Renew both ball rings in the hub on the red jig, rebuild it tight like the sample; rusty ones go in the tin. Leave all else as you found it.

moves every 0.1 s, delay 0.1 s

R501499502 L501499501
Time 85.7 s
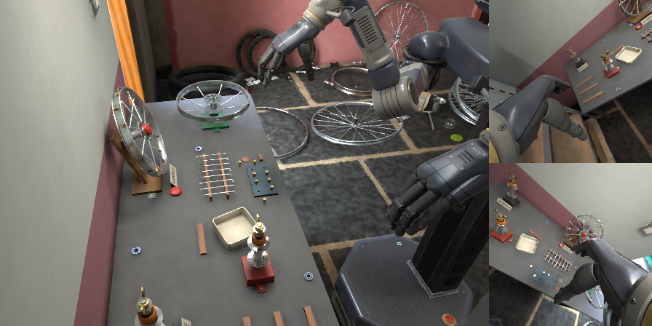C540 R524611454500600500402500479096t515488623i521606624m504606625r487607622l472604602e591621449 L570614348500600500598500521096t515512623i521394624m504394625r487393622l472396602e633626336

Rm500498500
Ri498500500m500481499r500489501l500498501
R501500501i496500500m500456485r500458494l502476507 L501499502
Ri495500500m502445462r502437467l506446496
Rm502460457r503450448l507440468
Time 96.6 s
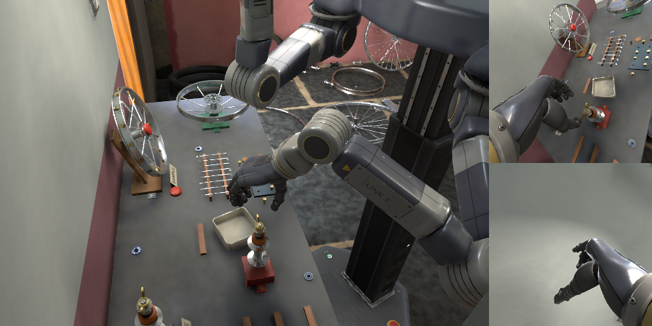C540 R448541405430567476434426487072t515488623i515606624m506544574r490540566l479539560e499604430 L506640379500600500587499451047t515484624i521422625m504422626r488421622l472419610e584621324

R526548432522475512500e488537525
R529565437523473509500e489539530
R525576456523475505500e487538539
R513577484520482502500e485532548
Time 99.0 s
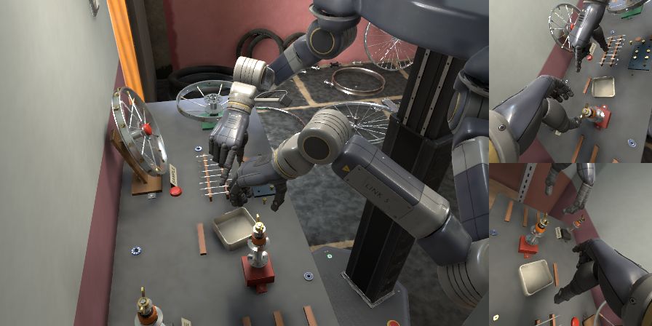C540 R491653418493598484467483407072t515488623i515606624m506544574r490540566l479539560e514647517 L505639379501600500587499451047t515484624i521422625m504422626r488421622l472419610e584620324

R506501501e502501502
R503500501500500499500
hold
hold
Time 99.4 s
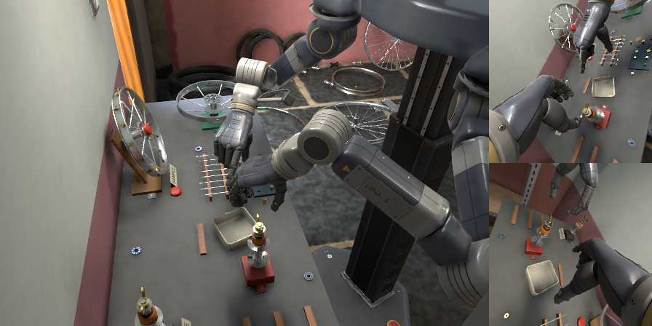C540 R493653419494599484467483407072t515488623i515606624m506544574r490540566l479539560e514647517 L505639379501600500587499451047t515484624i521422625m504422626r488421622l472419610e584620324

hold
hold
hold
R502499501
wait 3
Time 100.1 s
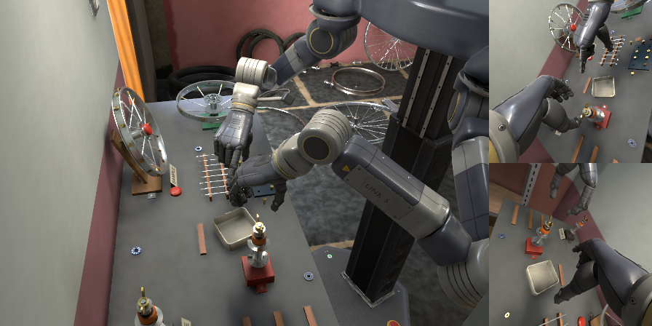C540 R493653419494599484467483407072t515488623i515606624m506544574r490540566l479539560e514647517 L505639379501600500587499451047t515484624i521422625m504422626r488421622l472419610e584620324

R501507500t500508502i500492502 L501509500
R501515500t500512501i500489501 L501519500
R501524500t500512501i500488501 L501523500
R501529500t500510498i500488494 L500521500
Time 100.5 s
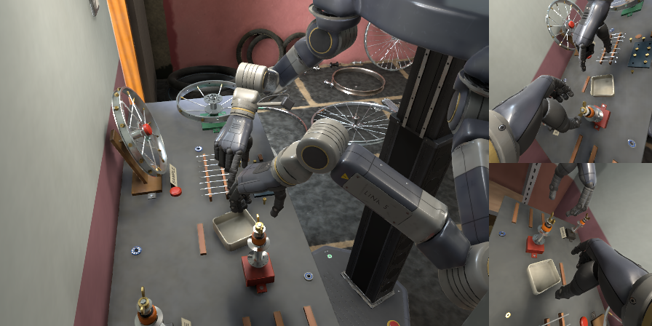C540 R493661419495599484467483407053t515500625i515592625m506544574r490540566l479539560e520650518 L505647379501600500587499451047t515484624i521422625m504422626r488421622l472419610e586625325

R501526500t500509493i500487487 L501512501
R501519501t500512486i500488483 L501504501
R501510501t501510484i501490488
Rt501511489i501497495
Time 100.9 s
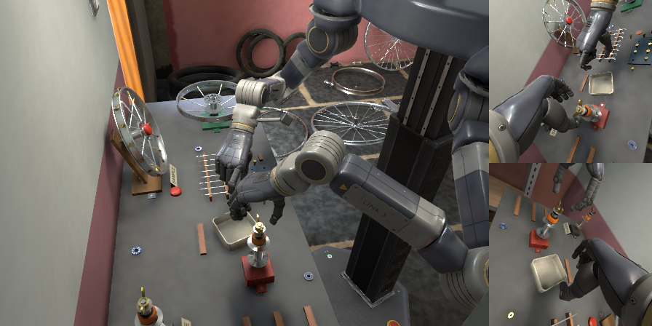C540 R493668419494599484467483407030t516515610i516576608m506544574r490540566l479539560e527653519 L505650379501600500587499451047t515484624i521422625m504422626r488421622l472419610e587627326

Rt500505495i500497499
Rt500503498i500498500 L501499500
Rt500502499i500498499
Rt500508498i501492497m500500498r500500498l501501498
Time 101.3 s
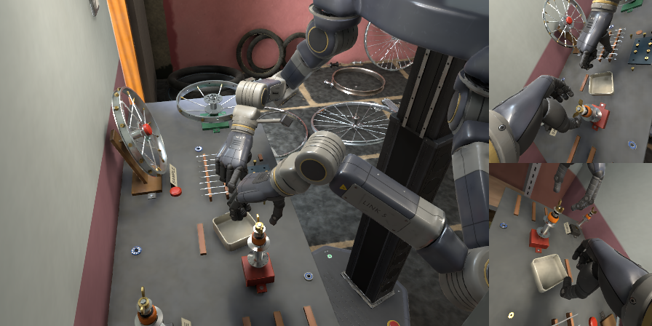C540 R493668419494599484467483407024t516519606i516574607m506544574r490540566l479539560e527653519 L505649379501600500587499451047t515484624i521422625m504422626r488421622l472419610e587627326

Rt500502500i500497500m500500499r500500499l500500499 L501499500
Rt501506499i501493499m500500498r500500498l500501498
Rt500497501i499504502m500500501r500500501l500500501
L502500500
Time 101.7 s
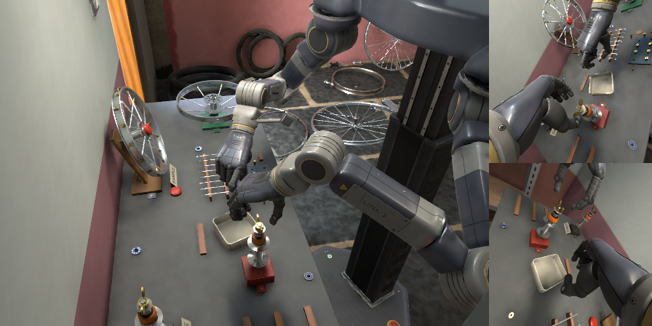C540 R493668419494599484467483407018t517523606i517570607m506544573r490540565l479539559e527653519 L505649379501600500587499451047t515484624i521422625m504422626r488421622l472419610e587627326

Ri499505501
hold
L500500503
L498502507
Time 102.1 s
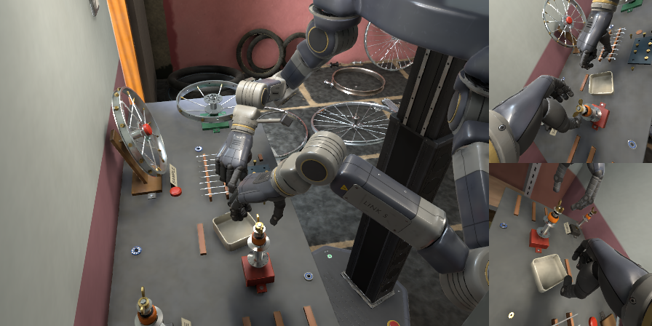C540 R493668419494599484467483407022t516521606i516573608m506544574r490540566l479539560e526653519 L505650380500600500587500451047t515484624i521422625m504422626r488421622l472419610e587627326

L495506513
L493511518
L494513516e492504504
L498513509e498504503
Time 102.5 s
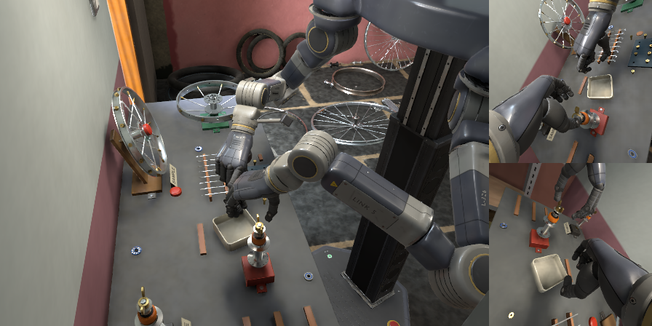C540 R493668419495599484467483407022t516521606i516573608m506544574r490540566l479539560e526653519 L502655386501600500587499451047t515484624i521422625m504422626r488421622l472419610e583628328

L498510503e500504502
L495504503
L491500504
L489499503
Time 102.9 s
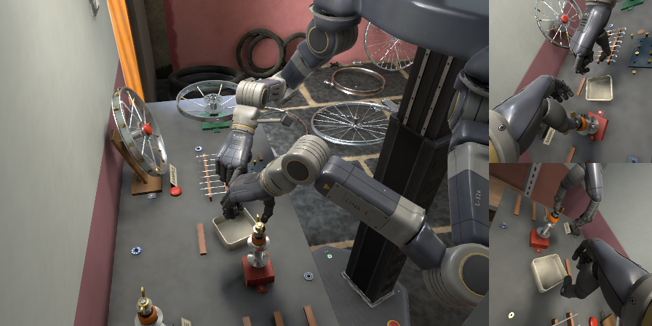C540 R493668419494599484467483407022t516521606i516573608m506544574r490540566l479539560e526653519 L500657387501600500587499451047t515484624i521422625m504422626r488421622l472419610e581629329

L489500499
L489499494t499497500
L489499488t498496500
L491499480t494495500
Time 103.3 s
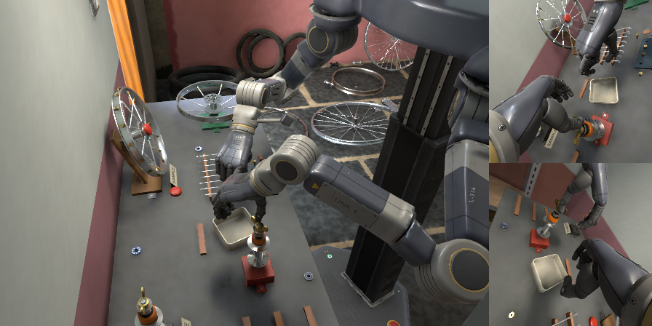C540 R493668419494599484467483407022t516521606i516573608m506544574r490540566l479539560e526653519 L495656384501600500587499451047t520485624i521422625m504422626r488421622l472419610e578628330

L500500476t491496500
L513500478t491499500
L523500488t493502500e523504493
L527499502t496504500e520504495
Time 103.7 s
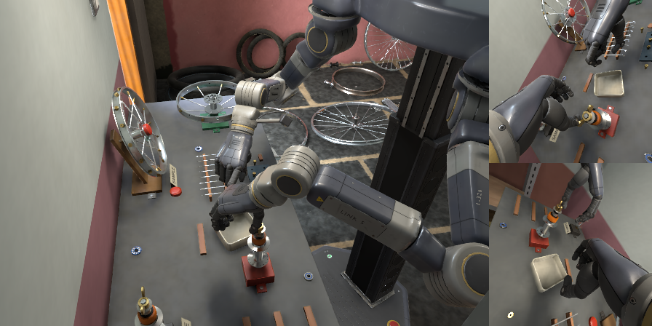C540 R493668419495599484467483407022t516521606i516573608m506544574r490540566l479539560e526653519 L500656377500600500587500451043t511480624i521422625m504422626r488421622l472419610e585629328

L521499515t499504500e508504500
L510500524t502504500e496502502
L497500525t504504500
L485499520t505503500
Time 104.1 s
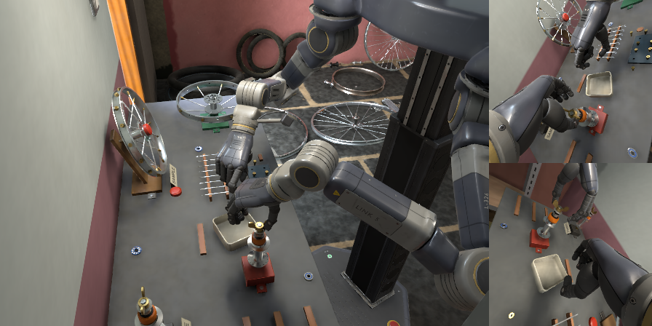C540 R493668419494599484467483407022t516521606i516573608m506544574r490540566l479539560e526653519 L502656386501600500587499450050t510488624i521422625m504422626r488421622l472419610e585630328

L478499509t506500500
L477499496t505496500
L483499484t502494500
L493499475t497493500
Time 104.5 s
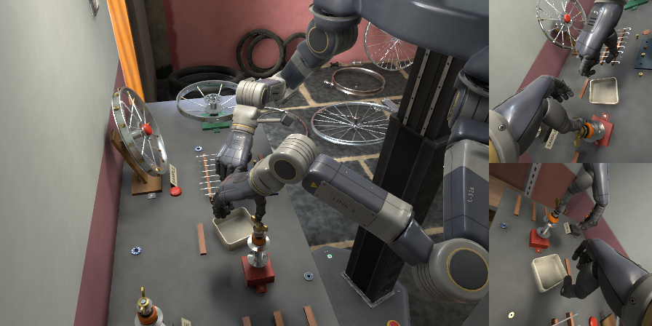C540 R493668419494599484467483407022t516521606i516573608m506544574r490540566l479539560e526653519 L494656384501600500587499451048t521486624i521422625m504422626r488421622l472419610e578628330

L506499474t495495500
L518500479t493498500e523502492
L525500491t494502500
L526499506t496504501
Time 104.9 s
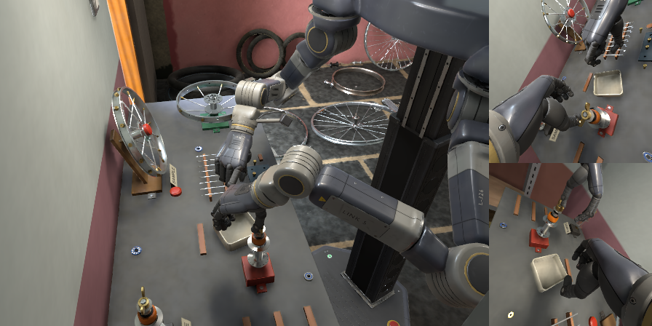C540 R493668419495599484467483407022t516521606i516573608m506544574r490540566l479539560e526653519 L501656378500600500587500451042t513480624i521422625m504422626r488421622l472419610e586629328

L518499518t499505501
L506500525t501505501
L492500524
L481499517t504501500
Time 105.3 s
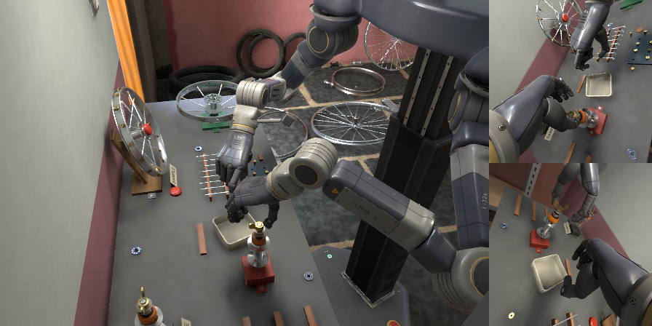C540 R493668419494599484467483407022t516521606i516573608m506544574r490540566l479539560e526653519 L502656386501600500587499451050t511487625i521422625m504422626r488421622l472419610e583630329

L477499504t505499500
L479499491t504496499e489493501
L487499480t501494499e500494497
L497499473t495493499e511498494
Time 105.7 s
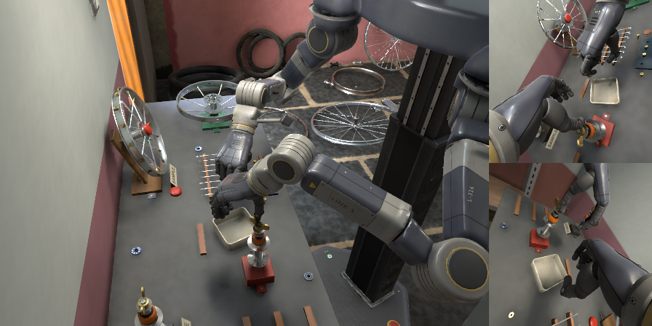C540 R493668419494599484467483407022t516521606i516573608m506544574r490540566l479539560e527653519 L494656384501600500587499451049t521486624i521422625m504422626r488421622l472419610e578627330

L510499475500500501500t494496500
L521499484t493501500
L526500497t494503500
L524500511t497505500
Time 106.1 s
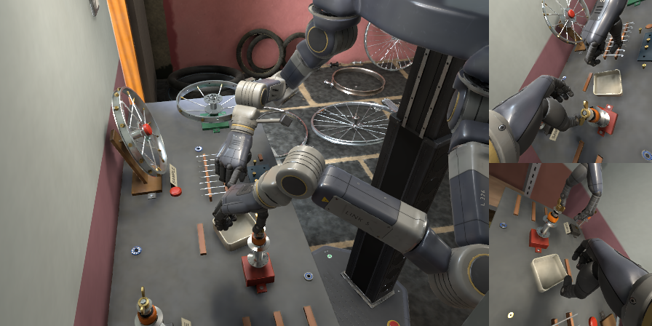C540 R493668419495599484467483407022t516521606i516573608m506544574r490540566l479539560e527653519 L500656378500600500587500451043t513480624i521422625m504422626r488421622l472419610e586629328

L514499520t499505501
L501499525t501505501
L489500522t503503501e479495504
L479500513t505501500
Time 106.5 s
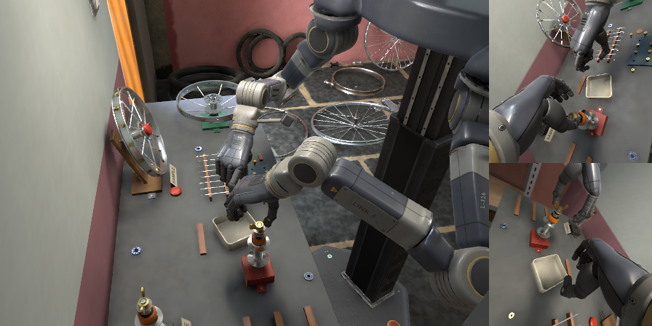C540 R493668419494599484467483407022t516521606i516573608m506544574r490540566l479539560e526653519 L502656386500600500587500451051t511488624i521422625m504422626r488421622l472419610e583629329

L477499500t505498500
L480499487t502494500
L490499478t498493500
L502499472t493493500
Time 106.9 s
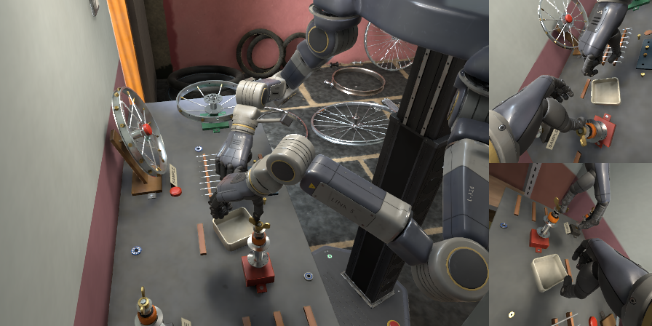C540 R493668419494599484467483407022t516521606i516573608m506544574r490540566l479539560e526653519 L494655382501600500587500451045t520483625i521422625m504422626r488421622l472419610e578628330

L514500477t493496499
L524500488t493501499e523504493
L526499502t495503500e518503496
L521499515t499504500e508504500
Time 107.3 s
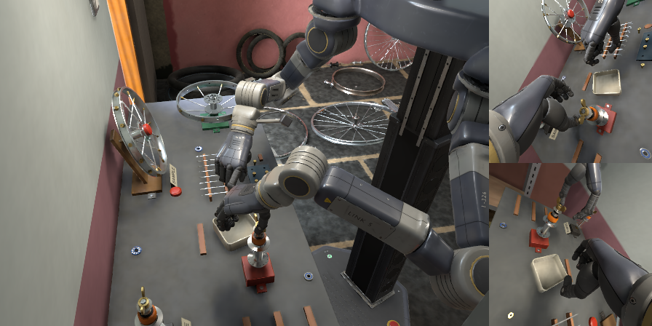C540 R493668418495599484467483407022t516521606i516573608m506544574r490540566l479539560e526653519 L501656378500600500587500451044t513481624i521422625m504422626r488421622l472419610e587629328

L509499522t502503500e495502503
L495500523e483498505
L491500514
L499499501
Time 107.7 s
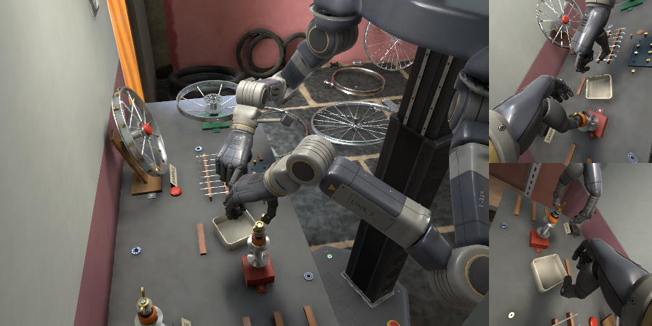C540 R493668419494599484467483407022t516521606i516573608m506544574r490540566l479539560e526653519 L501656386500600500587500451047t515484624i521422625m504422626r488421622l472419610e583629329

L507499492
L510499490
L508499492
hold
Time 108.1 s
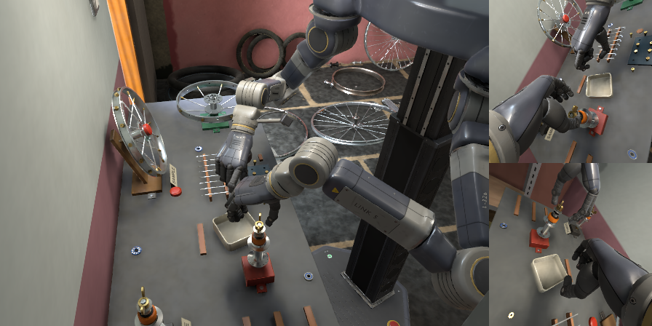C540 R493668419494599484467483407022t516521606i516573608m506544574r490540566l479539560e527653519 L504655382500600500587500451047t515484624i521422625m504422626r488421622l472419610e587630328

hold
hold
hold
L502500498500501501500t500496500i500504500m500505499r500504500l500503500
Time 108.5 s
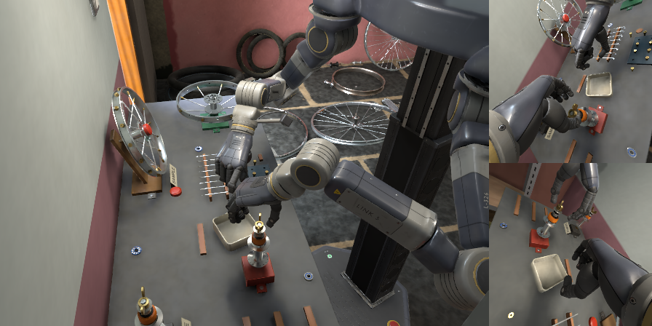C540 R493668419495599484467483407022t516521606i516573608m506544574r490540566l479539560e527653519 L504655382500600500587500451047t515484624i521422625m504422626r488422622l472419610e587630328

L503501495501502501500t500489500i500512500m500513499r500512500l500511500
L504501494501503501500t500489501m500512500r500512500
L504501494501502502500t501500500i500500499m500499500r500505500
L503501495501502502500t501495499i500502499m500500499r500503500l500504500
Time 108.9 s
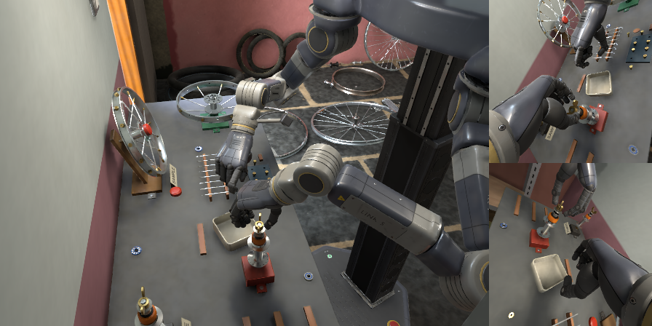C540 R493668419494599484467483407022t516521606i516573608m506544574r490540566l479539560e527653519 L505656380498600502585503448031t515476624i521431625m504430625r488433622l472430610e590632328

L503501495500502501500t500499500i500501500m500501500
Lt500495499i500504500m500504500
L502499500500501500500t500492499i500504500m500504500
L501499500t500499500i500501500m500502500
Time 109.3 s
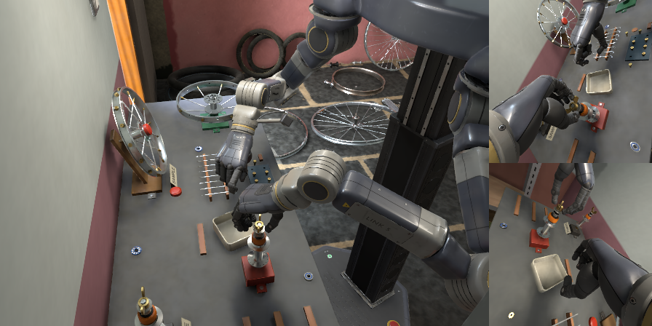C540 R493668419494599484467483407022t516521606i516573608m506544574r490540566l479539560e527653519 L506656379497600502584503446021t515471623i521434625m504434625r488434622l472432610e592632328

Lt500499501i500503501m500504501r500505500l500506500
Lt499499501m500504501
Li500504500m500505500r500505500l500506500
Lt500496500i500506500m500506500r500506500l500506500
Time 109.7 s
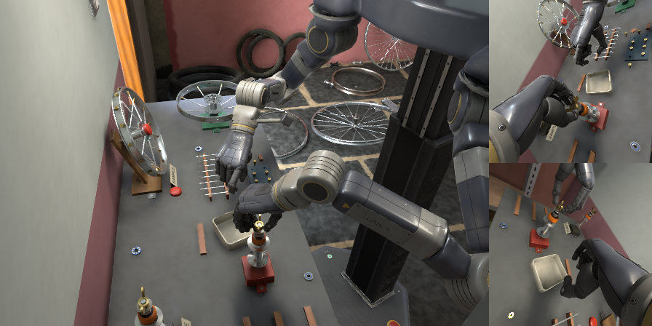C540 R493668419494599484467483407022t516521606i516573608m506544574r490540566l479539560e527653519 L506656379497600502584503446015t515469624i521437626m504439626r488439622l472438610e592632328

Lt500496500i500506500m500506500r500505500l500506500
Lt500498500i500500499m500506500r500506500l501507500
Li500503499m500501499r500505500l501504499
Lt501492497i500506498m500502498
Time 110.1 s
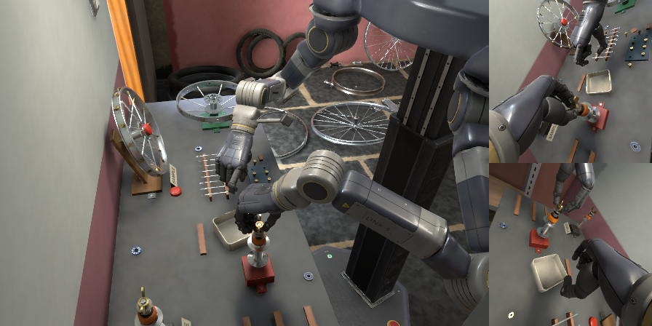C540 R493668419494599484467483407022t516521606i516573608m506544574r490540566l479539560e527653519 L505656379497600502584503446012t515468625i521439625m504443626r487446622l473446609e592632328

Lt501489496i500508498
Lm500503499
Li499507498
Lt501491498
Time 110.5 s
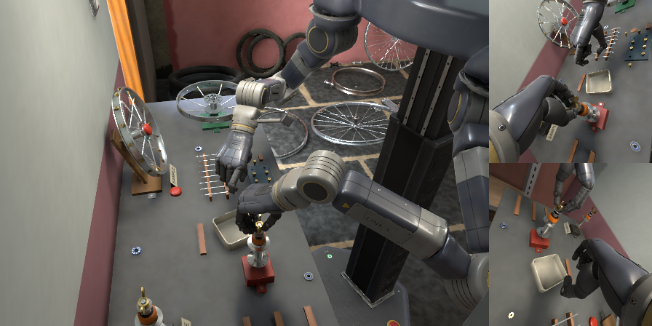C540 R493668419494599484467483407022t516521606i516573608m506544574r490540566l479539560e527653519 L506656379497600502584503446009t515466624i522440626m504443626r488448622l473446609e592632328

L501498501
L501496501
L501491501
L501485500
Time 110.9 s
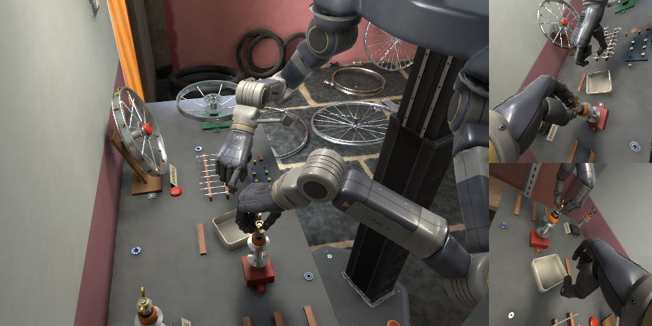C540 R493668419494599484467483407022t516521606i516573608m506544574r490540566l479539560e527653519 L506654379497600502584503446009t515466624i521440626m504443626r488448622l473446609e591631328

L501485500
L501492501
hold
hold
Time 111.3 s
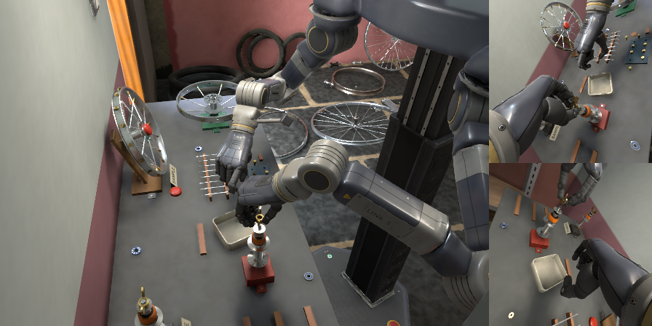C540 R493668419494599484467483407022t516521606i516573608m506544574r490540566l479539560e527653519 L506651379497600502584503446009t515466624i521440626m504443626r488448622l473446609e590629327

R502491497t500501500i500499500 L505493498
R503483491501501500500 L512489494500499500500e508494495
R507480479503503499500e464495475 L523499487500498500500e525503496
R511480466504504499500e448487463 L533513481500498500500e542515502
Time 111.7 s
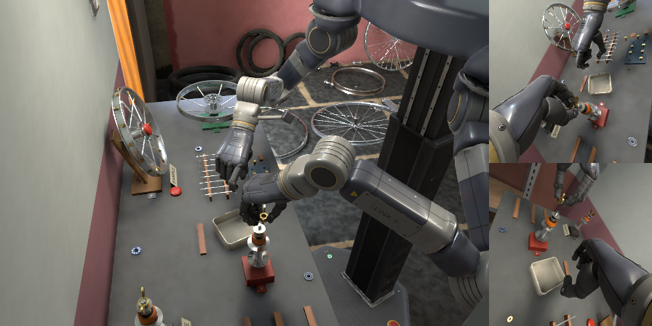C540 R495662412495599487464486408021t516522606i517572608m506544574r490540566l479539560e518652513 L512650375497600502585503447009t515466624i521440626m504443626r488448622l473446609e595629326

R514482457505505499500e445483450 L535525479500498500500e549522510
R516485452505506498500e453482439 L531535482500498500500t501490497i499508498m500504498e548525516
R516488450505506497500e463480433 L527543486500498500500t501489497e545525522
R516491449505506498500e473478432 L521552489t501488496i499509497e539525527
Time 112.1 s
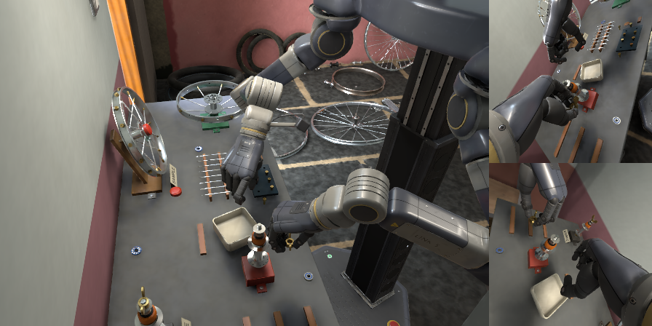C540 R501656392498600496456495411021t516522606i517572608m506544574r490540566l479539560e497644488 L525667367497600502587504450009t515466624i521440626m503443625r488448622l473446609e617640332

R516495453505506498500e484480438 L515559493500499500500m501504498e531523529
R513501466503504498500e495488458 L509560496t501487496
R508505481501502499500e500496479 L505553498i500509497
R503504494 L502541501
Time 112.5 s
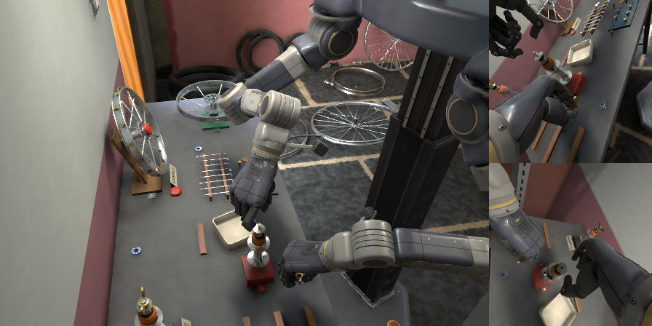C540 R505656378500600501451500413021t516522606i517572608m506544574r490540566l479539560e493638469 L528691365497600502587504451009t515466624i521441626m504443625r488448622l473446609e628648344

L501528502
L501516501
L501509500t501493498i499505498m500502499
Lt500498500i500501500m500501500
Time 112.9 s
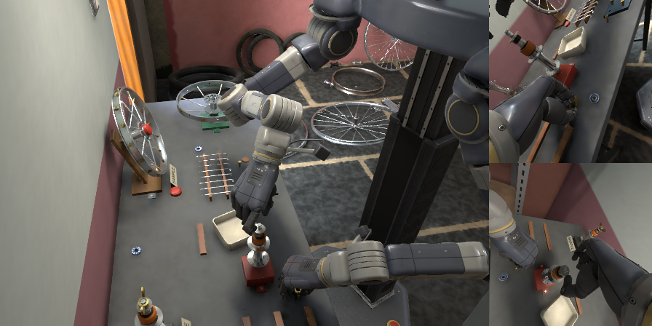C540 R505656379500600500451500413021t516522606i517572608m506544574r490540566l479539560e493638469 L529698365497600502587504451009t515466624i521440626m504443625r488448622l473446609e628650347

L500500501t500501500i500499500m500499500r500499500l500499500
Lt500502500i500498500m500498500r500497500l500497500
Lt500503500i500497500m500496500r500496500l500496500
Lt500505500i500494500m500493500r500493500l500493500
